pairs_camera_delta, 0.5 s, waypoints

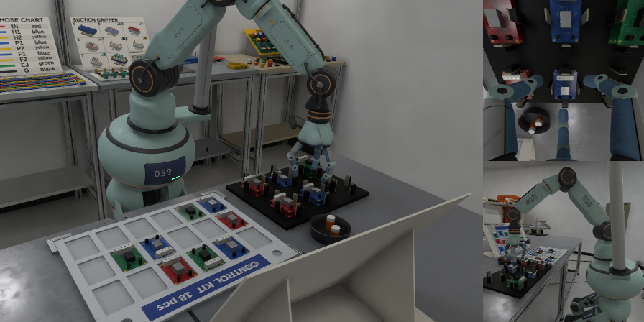R 195 29 1082, -5 92 40, 99 -1 14, 73, tips 0 -45 147, 38 22 146, -39 22 147. Base. Camera 528, 5 -91 -40

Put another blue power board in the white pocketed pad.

position x=+3 y=+1 z=+4 rotation rx=+0.2 ry=+0.1 rz=-0.2 grip=+1 thumb thumb_x=+0 thumb_y=+0 thumb_z=+0 index index_x=+0 index_y=+0 index_z=+0 middle middle_x=+0 middle_y=+0 middle_z=+0 | base forward=+0 left=+0 turn_left=+0.0
